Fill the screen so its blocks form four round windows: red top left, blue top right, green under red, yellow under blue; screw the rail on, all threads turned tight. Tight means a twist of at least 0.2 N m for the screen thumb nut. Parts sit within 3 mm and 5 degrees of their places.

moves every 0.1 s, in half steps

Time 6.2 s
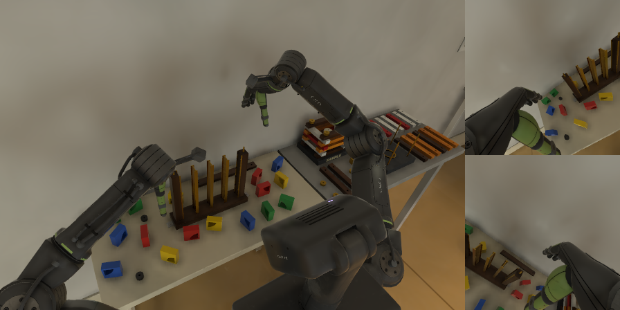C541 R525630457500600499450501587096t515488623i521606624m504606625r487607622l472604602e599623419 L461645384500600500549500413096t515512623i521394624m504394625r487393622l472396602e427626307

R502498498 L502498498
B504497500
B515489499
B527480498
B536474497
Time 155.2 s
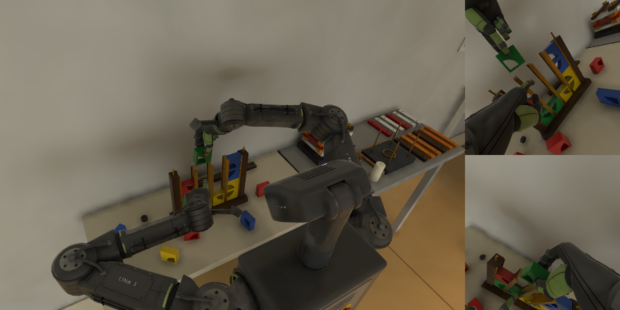C541 R486661447489599494451500587018t515531624i524564625m507564625r490542556l478542551e579625441 L488698416498597526511526404000t527417587i527356596m505460564r490463559l479462554e425661341

hold
hold
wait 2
R506496499
hold
hold
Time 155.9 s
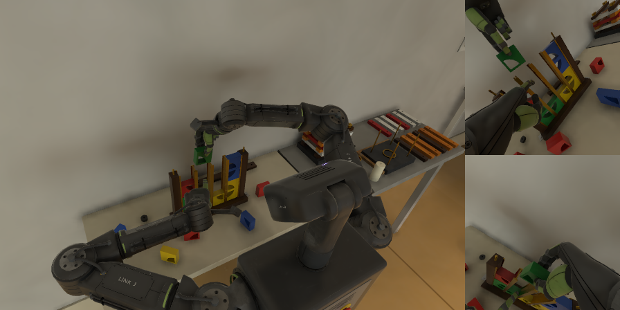C541 R486661447489599494451500587018t515531624i524564625m507564625r490542556l478542551e580625441 L488699416498597526511526404000t527417587i527356596m505460564r490463559l479462554e425661341

hold
R502508498 L499498510
R502516498498500502500 L498500520
R504516500 L496500524
R504510500 L494498527
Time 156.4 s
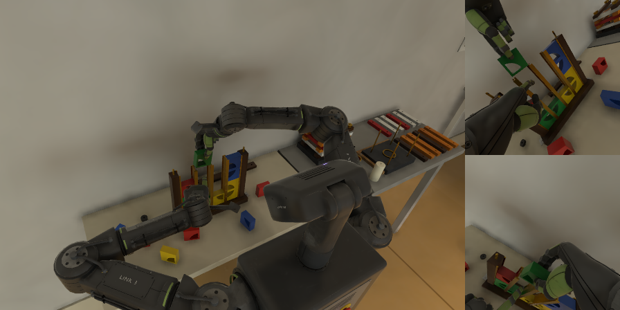C541 R486665447488599493451500587018t515531624i524564625m507564625r490542556l478542551e580627442 L487699421497597526511526404000t527417587i527356596m505460564r490463559l479462554e426661343

R506506499 L494498523e503494510
R506504501502500498500 L496498518
R504504500503500494500 L497498510
R498506496507500489500
R493508495507500487500
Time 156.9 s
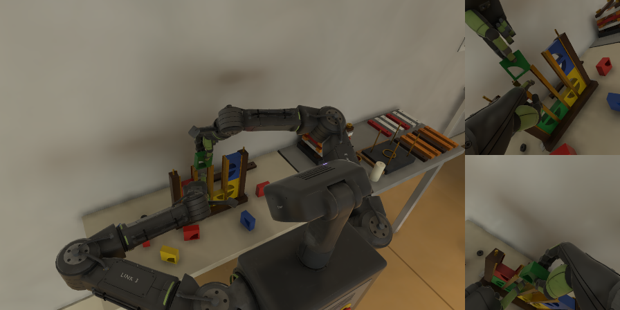C541 R486667447494600496451500587018t515531624i524564625m507564625r490542556l478542551e578627442 L486699424498597526511526404000t527417587i527356596m505460564r490463559l479462554e426660344

R493506495507500487500
R495504494505500491500
hold
hold
hold
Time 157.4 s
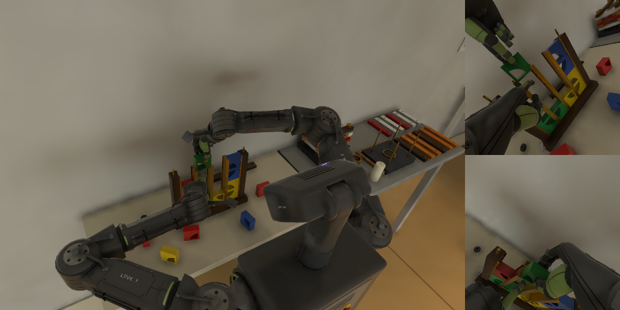C541 R485668447499600499451501587018t515531624i524564625m507564625r490542556l478542551e574626440 L486699424498597526511526404000t527417587i527356596m505460564r490463559l479462554e426660344

hold
R502510500t502526490r499501499
R502524500
R504526498
R504520500
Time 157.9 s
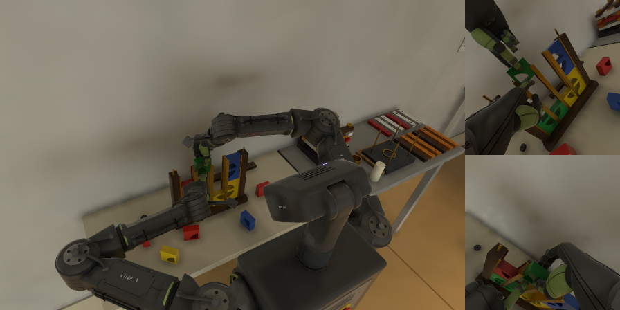C541 R485673447499600499451500587018t515531624i524564625m507564625r490543556l478542551e574628441 L486699424498597526511526404000t527417587i527357597m505460564r490463559l479462554e426660344

R502510500
hold
R504500498 L502494500i500497497
Li500497496
Rt502520493i499490497m499490496 Li500495495
Rt500507498i500497499m500496499 Li500494493
